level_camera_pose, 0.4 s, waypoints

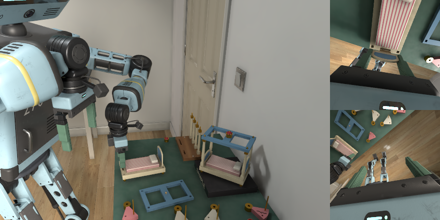R -213 336 568, 0 100 -1, -24 -1 -97, 110. L -171 620 850, 0 100 0, 29 0 -96, 67. Base. Camera 1496, 0 43 90, 100 -1 0
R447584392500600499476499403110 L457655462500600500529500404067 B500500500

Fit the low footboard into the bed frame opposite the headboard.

R447584392500600500476500403110 L457658462500600500529500404058
